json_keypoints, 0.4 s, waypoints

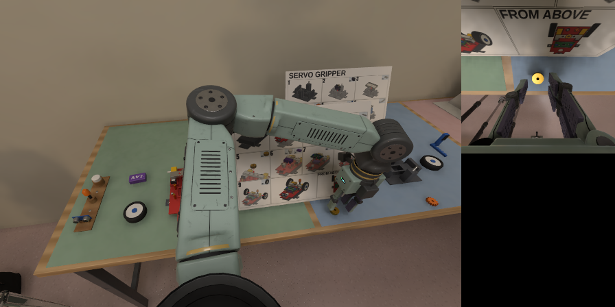R 503 -372 53, 0 0 -100, 1 -100 0, 39. Base. Head -8 45. Camera 237 -11 573, 70 -10 -71, -14 -99 0
{"arm": {"points": [502.7, -372.0, 172.7, 503.1, -342.9, 52.6, 503.5, -401.5, 52.7]}, "base": [0.0, 0.0, 0.000], "head": [-0.139, 0.784]}

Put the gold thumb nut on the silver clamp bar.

{"arm": {"points": [504.5, -371.2, 142.4, 504.5, -341.9, 22.4, 505.4, -400.5, 22.4]}, "base": [0.2, -0.1, 0.000]}
